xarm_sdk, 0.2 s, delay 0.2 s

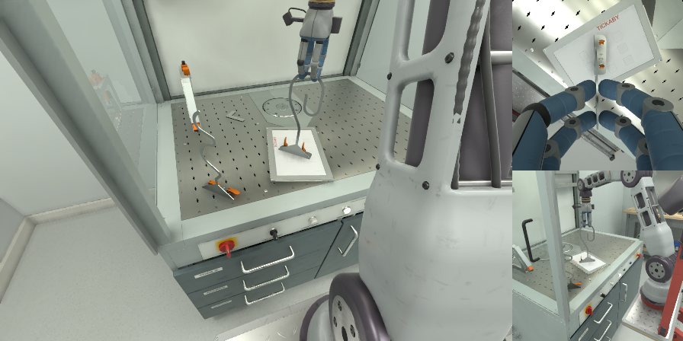R 835 -167 299, 0 0 -100, 71 -70 0, 0, tips 18 -7 147, 18 9 147, -18 8 147, -18 -8 146. Camera 292 165 528, 68 -22 -70, -31 -95 0
arm.set_servo_cartesian([834.9, -167.2, 299.1, -179.8, 0.0, 45.4])
arm.set_gripper_position(0)
arm.move_thumb(18.3, -7.5, 146.6)
arm.move_index(18.4, 8.5, 146.8)
arm.move_middle(-18.4, 7.9, 146.8)
arm.move_ring(-18.4, -8.1, 146.5)

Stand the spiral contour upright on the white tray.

arm.set_servo_cartesian([835.2, -167.1, 297.8, -179.8, 0.0, 45.4])
arm.set_gripper_position(44)
arm.move_thumb(18.3, -12.3, 146.3)
arm.move_index(18.4, 13.0, 146.4)
arm.move_middle(-18.4, 12.9, 146.4)
arm.move_ring(-18.4, -12.5, 146.1)
